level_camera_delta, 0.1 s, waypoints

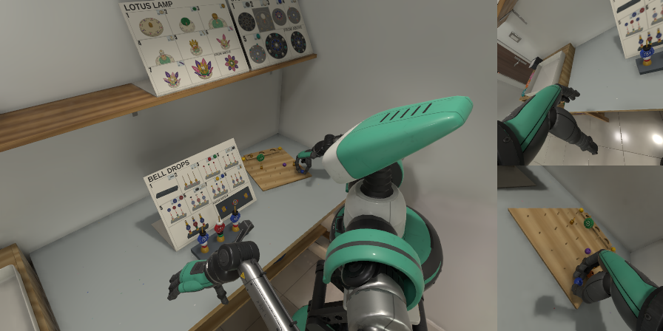R 270 850 1199, -1 100 1, -76 -1 65, 13, tips 16 33 124, 24 58 125, 7 62 125, -10 40 59, -21 40 54. L -111 652 411, 1 100 -1, 95 -1 -31, 96, tips 15 12 123, 21 -106 124, 4 -106 125, -13 -107 122, -28 -104 102. Base. Camera 883, 0 56 83, 100 0 0

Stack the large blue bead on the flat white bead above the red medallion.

R460460450501500499488t500508498i499499499m499494498r500500499l500501498 L501501499501500501500 B500500500
